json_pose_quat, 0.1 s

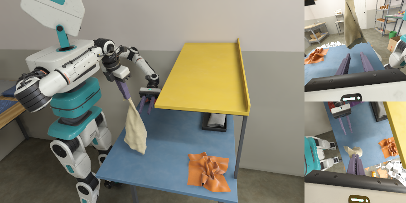R 418 -74 356, 6 26 -96, 94 -34 -3, 2. L 402 110 143, 10 -94 -34, -99 -10 1, 40. Base. Camera 887 -815 841, -36 77 -52, 92 37 -9
{"right": {"position": [0.418, -0.074, 0.356], "rotation": [0.090, -0.813, -0.566, -0.103], "gripper": 0.002}, "left": {"position": [0.402, 0.110, 0.143], "rotation": [0.387, 0.609, -0.546, 0.426], "gripper": 0.040}, "base": [0.000, 0.000, 0.000]}

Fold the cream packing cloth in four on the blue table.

{"right": {"position": [0.418, -0.074, 0.357], "rotation": [0.082, -0.851, -0.508, -0.103], "gripper": 0.000}, "left": {"position": [0.403, 0.103, 0.142], "rotation": [0.389, 0.606, -0.545, 0.431]}}
